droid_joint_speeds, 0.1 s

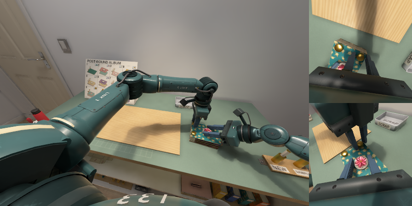R joints 82 42 -99 96 121 -28 -48, 514 -26 58, 20 80 -56, 97 -23 1, 40. L joints 91 13 -96 70 -87 85 167, 536 41 57, -1 0 -100, 94 35 -1, 31. Torso joints 312. Base. Head 29 36. Camera 106 43 455, 71 39 -59, 49 -87 0

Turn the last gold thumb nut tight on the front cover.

[0.00, 0.00, 0.00, 0.00, 0.00, 0.00, 0.00, 0.72, 0.00, 0.00, 0.00, 0.00, 0.00, 0.00, 0.00, 1.00, 0.000, 0.000, 0.000, 0.00, 0.00, 0.00]
